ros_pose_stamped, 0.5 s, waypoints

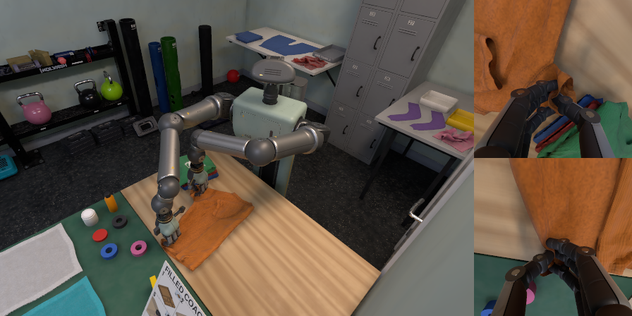R 659 -123 827, 1 -2 -100, 5 100 -2, 0, tips 0 -7 145, 23 -1 144, 0 9 148, -23 -2 144. L 401 -169 856, -1 -5 -100, 23 -97 5, 0, tips 0 6 144, 23 1 144, 0 -11 148, -23 2 144. Base. Camera 1054 408 1824, -65 -37 -66, -52 86 3
right_pose: {position: {x: 0.6586, y: -0.1227, z: 0.8269}, orientation: {x: 0.023, y: 1.000, z: -0.012, w: 0.004}}
right_gripper: {position: 0.0000}
right_thumb: {thumb_x: 0.0000, thumb_y: -0.0071, thumb_z: 0.1447}
right_index: {index_x: 0.0230, index_y: -0.0014, index_z: 0.1438}
right_middle: {middle_x: 0.0000, middle_y: 0.0091, middle_z: 0.1483}
right_ring: {ring_x: -0.0230, ring_y: -0.0021, ring_z: 0.1439}
left_pose: {position: {x: 0.4008, y: -0.1686, z: 0.8558}, orientation: {x: 0.993, y: 0.116, z: -0.006, w: 0.024}}
left_gripper: {position: 0.0000}
left_thumb: {thumb_x: 0.0000, thumb_y: 0.0063, thumb_z: 0.1444}
left_index: {index_x: 0.0230, index_y: 0.0009, index_z: 0.1442}
left_middle: {middle_x: 0.0000, middle_y: -0.0108, middle_z: 0.1484}
left_ring: {ring_x: -0.0230, ring_y: 0.0018, ring_z: 0.1441}
base: {forward: 0.0000, left: 0.0000, turn_left: 0.000}

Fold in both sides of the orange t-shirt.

right_pose: {position: {x: 0.6585, y: -0.1173, z: 0.8364}, orientation: {x: 0.027, y: 0.999, z: -0.023, w: 0.012}}
right_thumb: {thumb_x: 0.0000, thumb_y: 0.0047, thumb_z: 0.1389}
right_index: {index_x: 0.0230, index_y: -0.0022, index_z: 0.1434}
right_middle: {middle_x: 0.0000, middle_y: -0.0027, middle_z: 0.1439}
right_ring: {ring_x: -0.0230, ring_y: -0.0028, ring_z: 0.1436}
left_pose: {position: {x: 0.4048, y: -0.1420, z: 0.8883}, orientation: {x: 0.998, y: 0.039, z: -0.012, w: 0.041}}
left_thumb: {thumb_x: 0.0000, thumb_y: -0.0054, thumb_z: 0.1390}
left_index: {index_x: 0.0230, index_y: 0.0020, index_z: 0.1436}
left_middle: {middle_x: 0.0000, middle_y: 0.0020, middle_z: 0.1441}
left_ring: {ring_x: -0.0230, ring_y: 0.0023, ring_z: 0.1438}
base: {forward: 0.0000, left: -0.0001, turn_left: 0.000}
